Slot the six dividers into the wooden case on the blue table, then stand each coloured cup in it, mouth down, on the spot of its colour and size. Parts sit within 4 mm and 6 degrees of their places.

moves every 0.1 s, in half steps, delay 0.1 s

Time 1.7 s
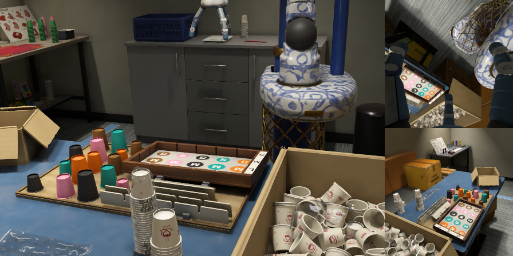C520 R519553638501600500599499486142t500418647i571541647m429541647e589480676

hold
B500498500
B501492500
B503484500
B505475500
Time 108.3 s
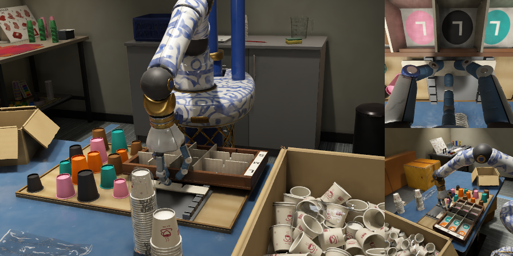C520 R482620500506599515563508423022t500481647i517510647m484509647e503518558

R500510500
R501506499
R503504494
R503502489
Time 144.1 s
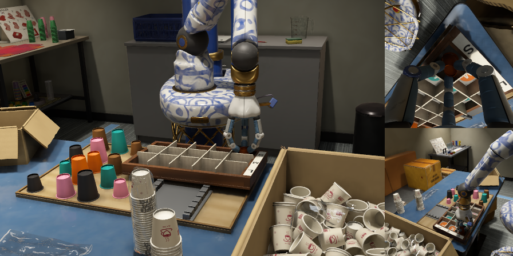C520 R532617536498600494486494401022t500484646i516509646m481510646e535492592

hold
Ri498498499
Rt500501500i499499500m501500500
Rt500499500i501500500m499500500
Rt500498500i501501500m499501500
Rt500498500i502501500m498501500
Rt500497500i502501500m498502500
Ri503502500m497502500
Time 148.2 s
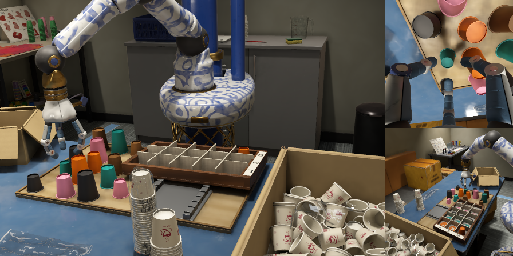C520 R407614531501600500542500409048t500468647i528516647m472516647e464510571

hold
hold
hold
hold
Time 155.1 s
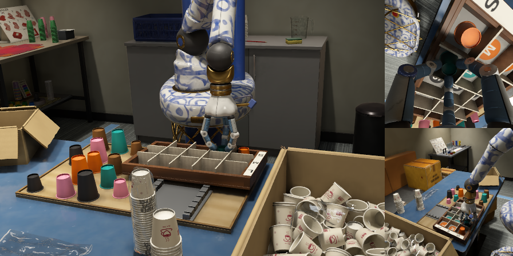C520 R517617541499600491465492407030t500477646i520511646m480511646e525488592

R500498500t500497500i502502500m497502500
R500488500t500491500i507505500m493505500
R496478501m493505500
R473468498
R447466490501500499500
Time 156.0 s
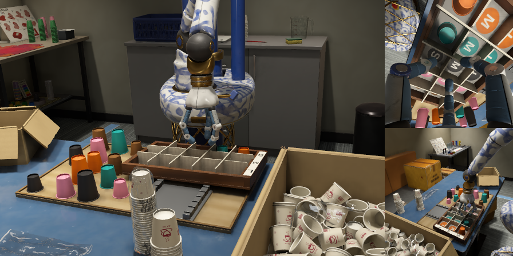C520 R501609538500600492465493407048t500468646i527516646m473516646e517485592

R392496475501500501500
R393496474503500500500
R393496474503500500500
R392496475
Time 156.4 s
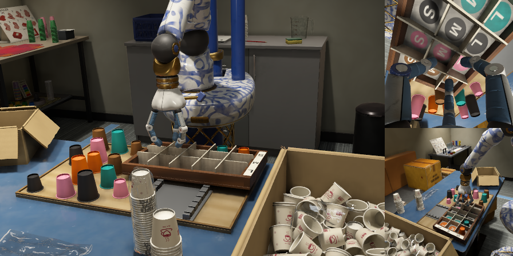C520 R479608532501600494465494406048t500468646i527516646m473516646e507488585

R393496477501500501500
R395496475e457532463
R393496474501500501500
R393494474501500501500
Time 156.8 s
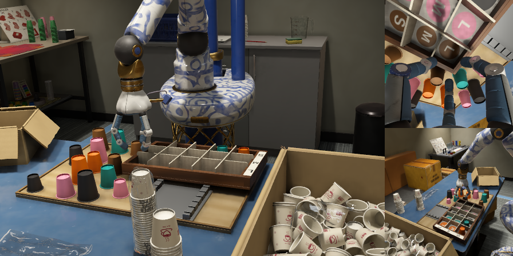C520 R456608527501600495465496406048t500468646i527516646m473516646e497493577

R393494474501500501500
R393496474501500501500
R395498475501500501500
R395496475503500500500
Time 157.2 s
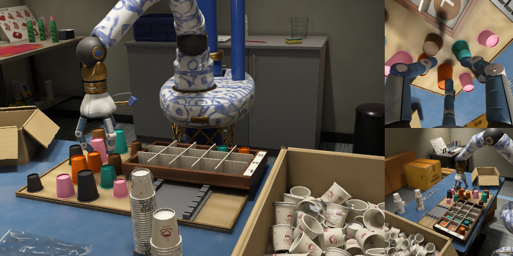C520 R434606521500600497465498406048t500468646i527516646m473516646e485502570

R393496474
R393498474
R393504474500500503500
R397512476501500501500
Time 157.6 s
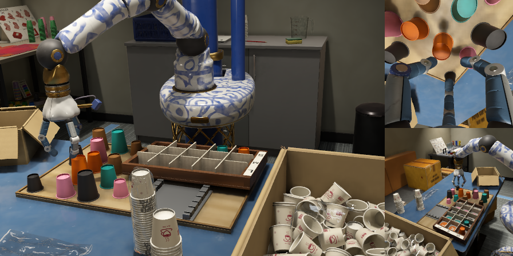C520 R412606516501600499465500406048t500468646i527516646m473516646e469515566

R413528477
R433540484
R462538489
R483530494
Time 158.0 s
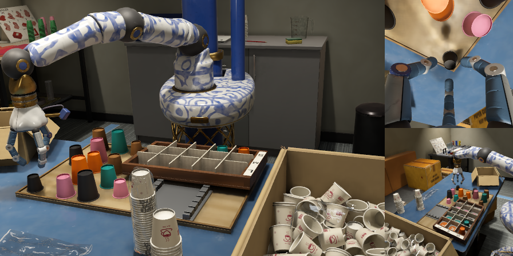C520 R393611512501600501465501406048t500468646i527516646m473516646e452536566

hold
R499504499
hold
hold
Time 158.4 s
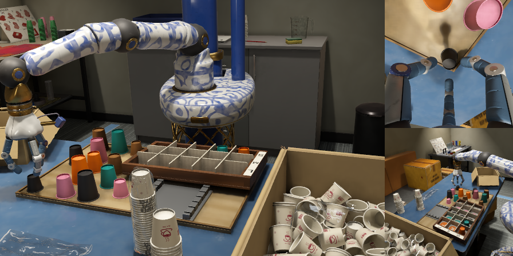C520 R391615511500600500465500406048t500468646i527516646m473516646e449541566

R501504499t500504500i496498500m504497500
R500508500
R500516500t500504500i496498500
R500520500t500504500i496498500m504498500
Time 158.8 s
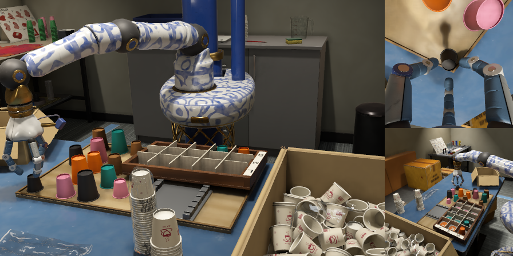C520 R391616511500600500465500406041t500471646i525514646m475514646e449541566

R500520500t500504500i496498500m504498500
R500514500t500504500i496498500m504498500
Rt500504500i496497500m504498500
Rt500504500i496497500m504498500
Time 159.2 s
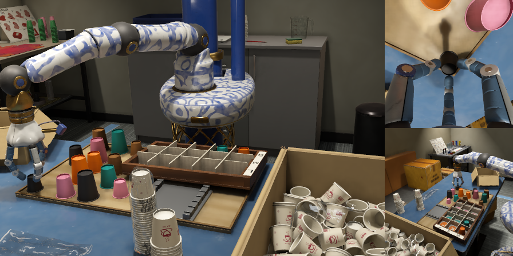C520 R391620511500600500465500406032t500476646i520512646m479512646e449543566

Rt500504500i496497500m504497500
Rt500504500i496498500m504497500
Rt500500501i499500500m501499500
Rt500502499i496498498m504498498
R500498500
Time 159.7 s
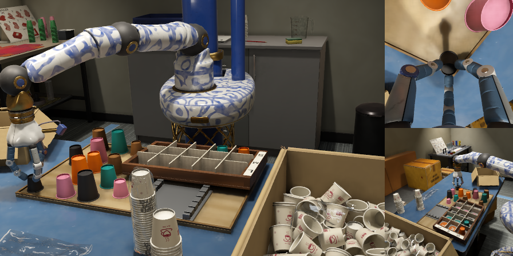C520 R391620511500600500465500406026t500479647i518510647m482510647e449543566

R500488500t500505498i494497498m506497498
R501472501i495497498m505497498
R508448503
R520428506500502500500
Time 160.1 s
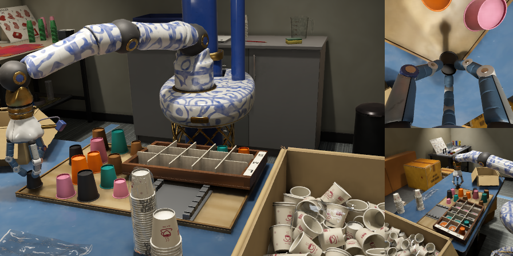C520 R391616511500600500465500406024t500480646i517510647m483510647e450541566

R545422513499502501500e560402493
R571430523
R592452531
R604474534500502500500
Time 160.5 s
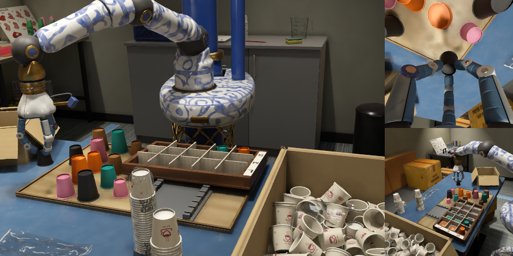C520 R405600515499600498465498406023t500480646i517510647m483510647e466516566

R609490535499502499500
R611498536
R608500536500502500500
R609500535500502500500
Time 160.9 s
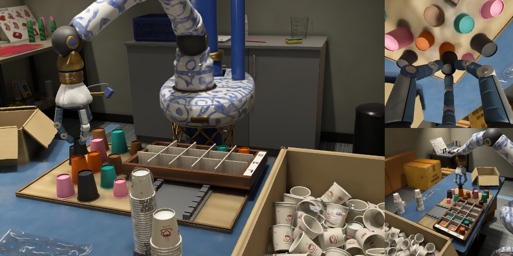C520 R425599522499600497464497407023t500480646i517510647m483510647e479503571

R609500535e570452536
R609500535499502499500e567456539
R609500535
R608498536499502499500
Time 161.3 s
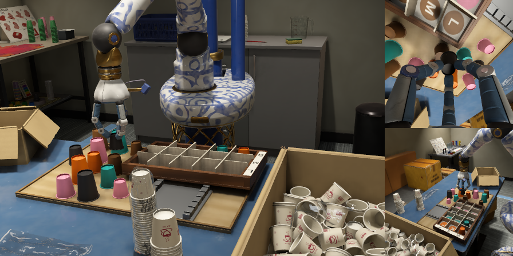C520 R448599529499600495462495408023t500481646i517510646m483510647e493492579

R608500536
R611500536500502500500
R611500536500502500500
R609500535499502499500
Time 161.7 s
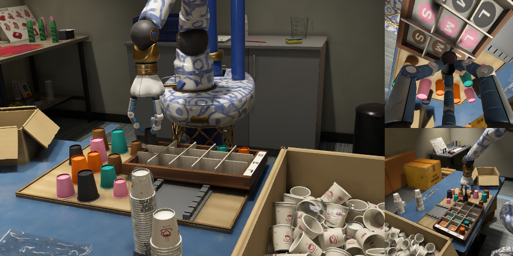C520 R470600537498600494461494408022t500481646i516509646m483510646e504484590

R608502533499500499500
R605506533499500499500
R598514531
R583522527
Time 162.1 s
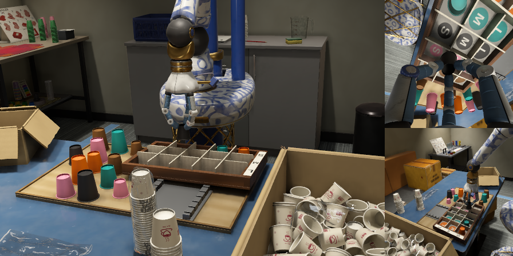C520 R493601544499600493461493408022t500481646i516509646m484510646e511479600

R552526517500500500500
R525524509
R508516503
hold
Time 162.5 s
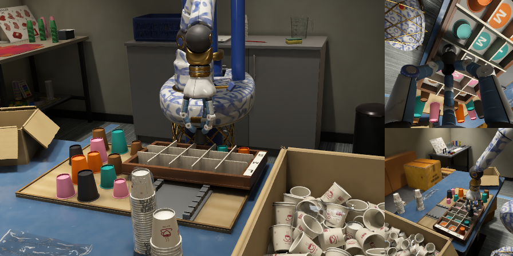C520 R502606548498600493460492408022t500481646i516509646m484509646e515479602

hold
hold
R500506497501502499500
R499514496m505499498
R499524496
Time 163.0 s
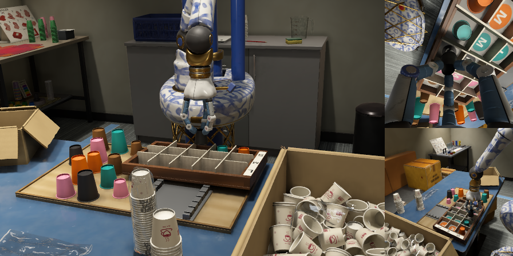C520 R502606547499600493460493409022t500481646i516509646m484509646e515480600

R499530496e512518472
R500534497
R500534497
R499528499
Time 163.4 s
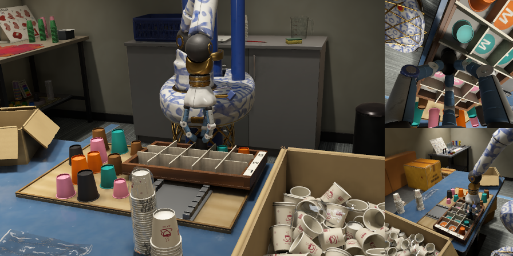C520 R502612546499600493460493409022t500481646i516509646m484510646e517483595

R500520500m504497499
R500510500
hold
hold
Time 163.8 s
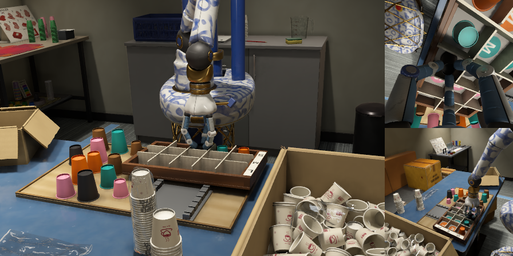C520 R502617546499600493460493409022t500481646i516509646m484510647e517486591

R500500500t500502499i497499499m503498498
Rt500501500i499500500m501499500
Rt500499500i501500500m499500500
Rt500499500i501501500m499501500
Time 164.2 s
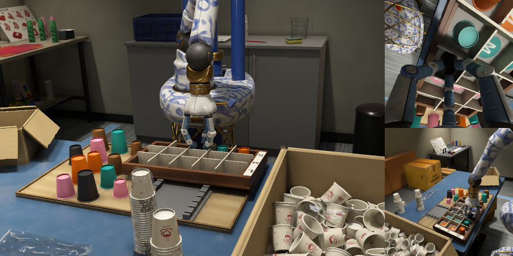C520 R502617546499600493460493409023t500480646i517509647m484510647e517486591

Rt500498500i502501500m498501500
Rt500498500i502501500m498502500
Rt500497500i502501500
Rt500499500m497501500
Rt500499500i501501500
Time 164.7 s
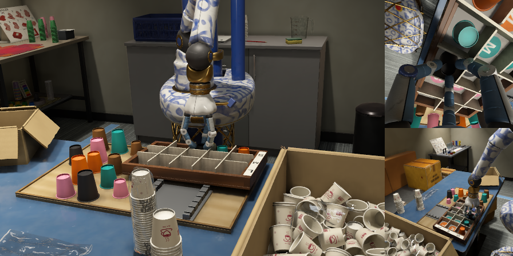C520 R502617546499600493460493409028t500478647i519510647m482512647e517486591

hold
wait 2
R500490500t500495500i505503500m496502500
R497478500t500491500i508505500m493504500
R482468487
